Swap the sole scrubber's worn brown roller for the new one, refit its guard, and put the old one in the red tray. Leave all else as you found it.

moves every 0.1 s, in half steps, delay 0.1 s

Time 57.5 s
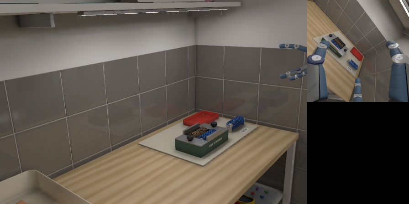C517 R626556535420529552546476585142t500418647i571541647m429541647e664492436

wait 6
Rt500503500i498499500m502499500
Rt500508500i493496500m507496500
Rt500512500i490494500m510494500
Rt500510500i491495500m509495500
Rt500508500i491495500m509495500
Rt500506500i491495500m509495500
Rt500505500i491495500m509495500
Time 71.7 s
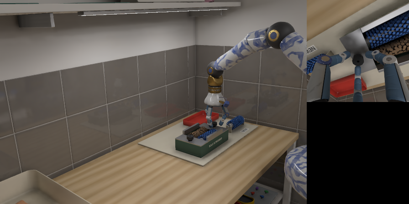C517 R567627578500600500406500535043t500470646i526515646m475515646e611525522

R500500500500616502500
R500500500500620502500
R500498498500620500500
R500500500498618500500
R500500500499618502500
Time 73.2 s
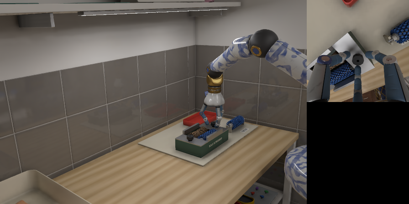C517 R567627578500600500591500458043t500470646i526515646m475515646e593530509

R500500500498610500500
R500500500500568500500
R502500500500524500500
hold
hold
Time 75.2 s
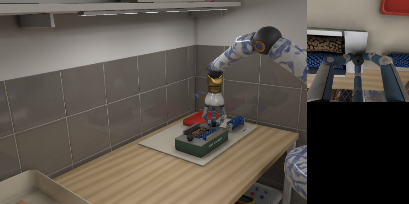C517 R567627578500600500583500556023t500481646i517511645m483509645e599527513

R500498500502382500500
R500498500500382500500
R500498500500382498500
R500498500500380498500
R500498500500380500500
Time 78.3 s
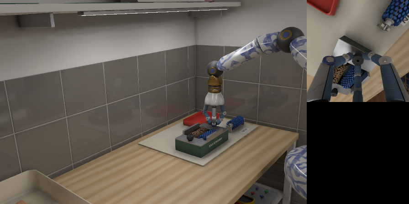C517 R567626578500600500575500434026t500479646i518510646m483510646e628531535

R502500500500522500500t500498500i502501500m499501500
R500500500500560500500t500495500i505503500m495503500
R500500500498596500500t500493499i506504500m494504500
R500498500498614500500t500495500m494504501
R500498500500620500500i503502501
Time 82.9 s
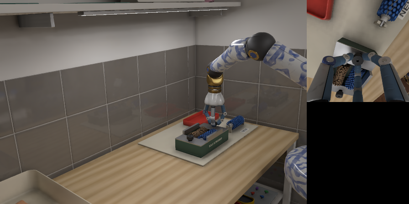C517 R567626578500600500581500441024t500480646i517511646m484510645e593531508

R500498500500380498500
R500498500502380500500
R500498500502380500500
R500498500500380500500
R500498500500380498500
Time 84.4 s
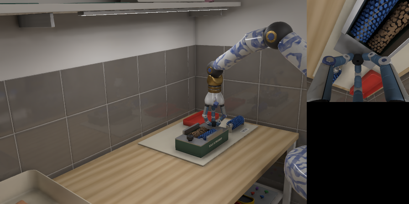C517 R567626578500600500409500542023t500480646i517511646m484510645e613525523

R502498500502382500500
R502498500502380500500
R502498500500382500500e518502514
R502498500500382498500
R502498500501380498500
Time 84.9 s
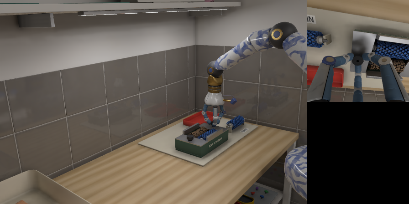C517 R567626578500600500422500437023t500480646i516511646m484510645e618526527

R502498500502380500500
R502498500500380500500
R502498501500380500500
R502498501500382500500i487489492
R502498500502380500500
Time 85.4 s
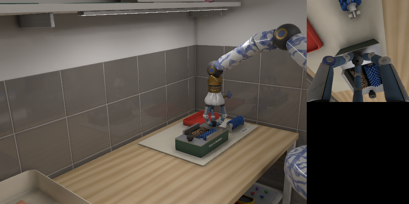C517 R567626578500600500522500403023t500480646i516511646m484510645e625528533

R500498500502390500500
R500498500500432500500
R500498502500476500500
hold
Rt500510496i488490493m513493493
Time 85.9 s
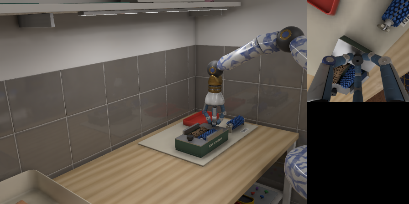C517 R567626578500600500576500435023t500480646i517510646m484510645e627530535

Rt500508497i490492495m511494495
Rt500503499i497497499m504498499
R500498500500502500500t500499500i501500500m499500500
R500498500500504500500t500499500i501500500m499501500
R500500500500506500500t500498499i501501499m499501499
R500500500500510500500t500498499i502501499m498501499
R500500500500522500500t500494500i505503500m495503500
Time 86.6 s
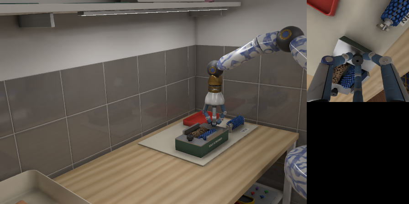C517 R567626578500600500574500433028t500477646i518511646m482511646e627530535

R500500500500560500500t500494501i507503501m492504501
R500500500498598500500t500495501m494503501
R500498498498616500500
R500498498500618500500i502501500
R500500500500618500500t500499500
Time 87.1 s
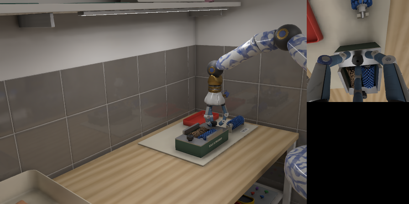C517 R567626578500600500498500400043t500471646i525514647m475515646e622527531

R500500500498620500500
R500498500500620500500
R500498500500618500500
R500500500500618502500
R500500502500618500500
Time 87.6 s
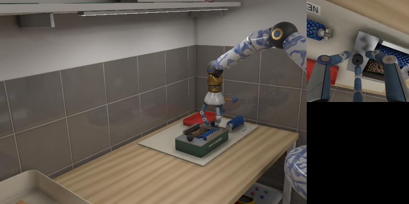C517 R567626578500600500414500448044t500470646i526515646m474515646e617525527

R500498500498620500500
R500500500498620500500
R502500500500620500500
R500500500500618500500
R500498500500618502500
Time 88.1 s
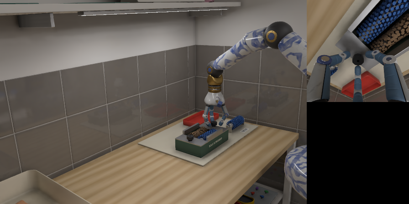C517 R567626578500600500416500554044t500470646i526515646m474515646e611525522

R500500500499620502500
R500500500498620500500
R500500500500618500500
R500500500500620500500
R502500500500620500500
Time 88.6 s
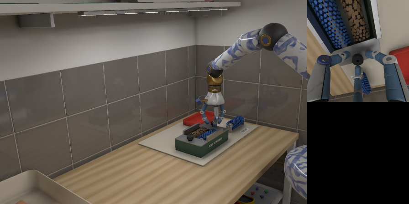C517 R567626578500600500512500599044t500470646i526515646m474515646e604525517

R500500500500618502500
R500500500500618502500
R500498500500620500500
R500498500498620500500
R500500498500618500500
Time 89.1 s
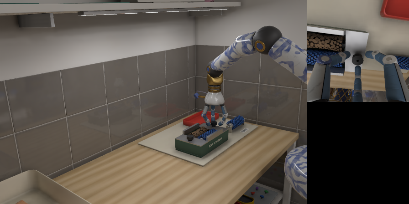C517 R567626578500600500598500522044t500470646i526515646m474515646e597528511

R500500498500618500500
R500500500500618502500
R502500500500618502500
R502500500498620500500
R500500500498612500500
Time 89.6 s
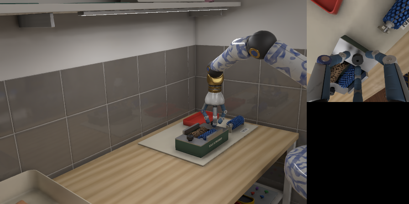C517 R567626578500600500571500430044t500470646i526515646m474515646e592531507

R498500500500568500500
R500500500500526500500
R500500500
hold
Rt500502500i498499500m502499500
R500500500500498500500t500508500i493496500m507496500
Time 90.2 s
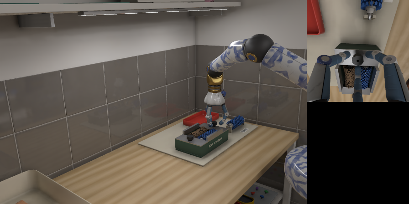C517 R567626578500600500535500406044t500470646i526515646m474515646e589533506

R500500500500496500500t500511500i490494500m510494500
R502500500500496500500t500506500i495497500m504497500
R502498500500494500500t500504499i494497498m505497498
R500500500500490500500t500507496i491495495m509495495
R500500500500480500500t500513494i485492492m515492492
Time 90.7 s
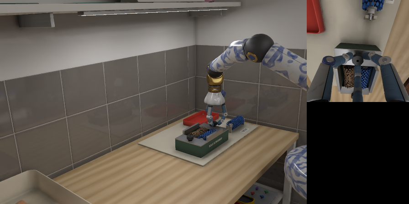C517 R567626578500600500538500408027t500478647i518510646m481510646e589533506

R500498500502442500500
R502498500502402500500t500511495i487492493
R502498500500384498500i488491493
R500498500500380498500m514494493
R500496500500382500500
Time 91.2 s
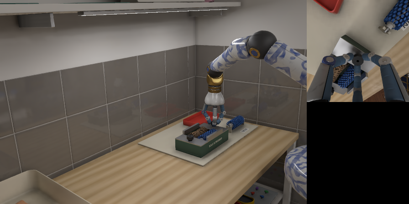C517 R567626578500600500586500449024t500480646i516510645m482509645e593531508

R502496500500380500500
R502498500502380500500
R500496500502382500500
R500496500500382500500
R500498500500380500500i488490493m514495493
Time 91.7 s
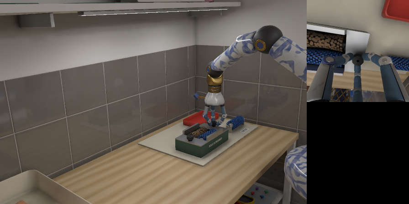C517 R567626578500600500584500555024t500480646i517510645m483509645e599527513

R500498500500382500500
R500496500500382500500
R500496500500380500500
R500498500502380500500
R500498500502380500500
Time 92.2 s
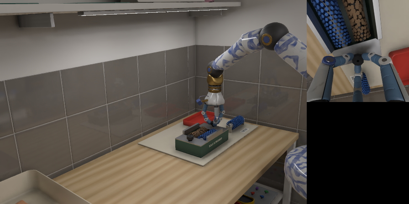C517 R567626578500600500487500599024t500480646i517510645m483509645e606525518

R500496500500380498500e518500514
R500496500500382498500
R500498500502380500500
R502498500500380500500
R502496500500380500500
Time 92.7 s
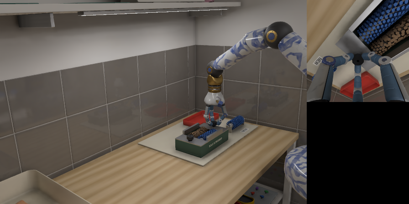C517 R567626578500600500402500521024t500480646i517510645m483510645e613525523

R500498500500382500500
R500498498502380500500
R501496498502380500500
R502498500500382500500
R502498500500382500500
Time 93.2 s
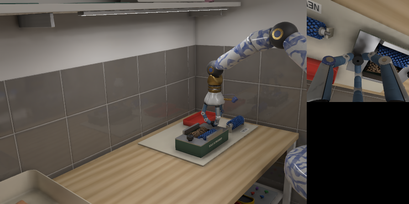C517 R567626578500600500438500422024t500480646i517510645m483510645e620526529

R502498500502380500500
R500500498502380500500
R502500500500380500500m512494494
R502500500500382500500
R502500500502390500500
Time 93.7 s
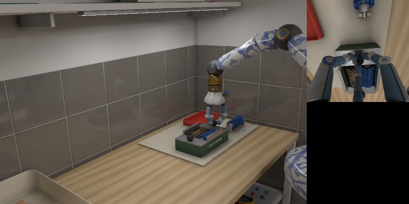C517 R567626578500600500544500410024t500480646i518509645m484510645e626529534

R502496500502432500500e519514518
R500494500500474500500
R500492500
R500492500i487492493m511493495
hold
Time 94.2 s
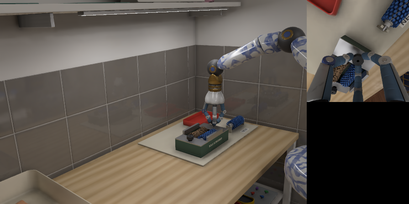C517 R567625578500600500577500436024t500480646i518509645m484510645e629531536

Ri486494493
Rt500508497i488496495m509493496
Rt500506497i491498496m507494496
hold
hold
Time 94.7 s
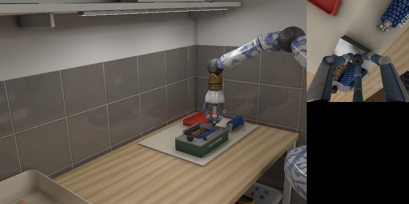C517 R567624578500600500577500436024t500480645i517508645m483510646e629530536

R500476498500508500500
R503456497500520500500
R513452485500554500500
R523464470498588500500
R533478457498602500500t500508497i490496496m510494495
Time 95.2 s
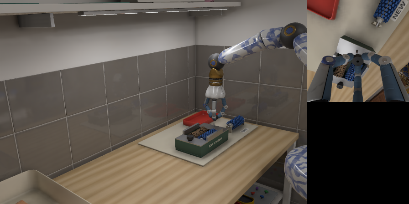C517 R568617577500600500562500422024t500480645i517509645m482510645e630525532

R540492451498604500500t500509497i488495495m512493495
R541500449498604500500t500510496i487494494m514492493
R541502447498608499500
R541502447498608499500m514491493
R542502446498606500500i487495494
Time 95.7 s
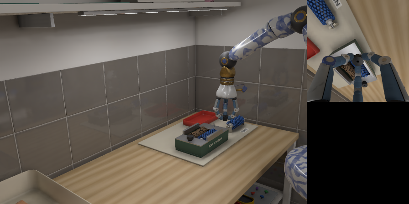C517 R579615562500600500461500408023t500480645i517509645m483510645e633509516

R541504447498604500500
R541508449498608500500
R535522457498606499500
R528538464498604499500
R519554477498606500500
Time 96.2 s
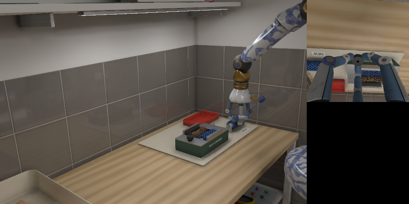C517 R590619549500600500402500482023t500480645i517509645m483510645e632502505

R509562487498604500500
R503558495498592500500
R500552500500578500500
R500546500500554500500
R500546500500532500500
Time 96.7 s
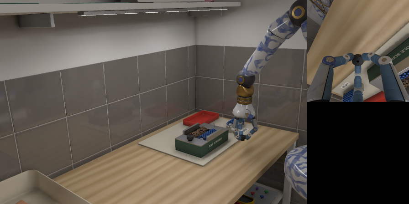C517 R591634547500600500421500561023t500480645i517509645m483510645e623508509

R502546501500514500500
R500540500
R500524500
Ri486496494
hold
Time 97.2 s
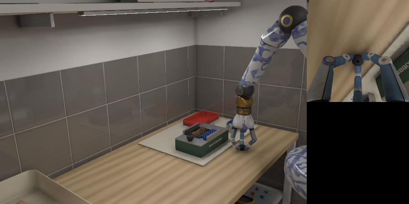C517 R591643547500600499427501569023t500480645i517509645m483510645e619512513

hold
Rt500505498i493498497m507495497
Rt500499500i500499500m501500500
Ri501500500m499500500
Rt500498500i501501500m499501500
R500500500t500498500i501501500m498501500
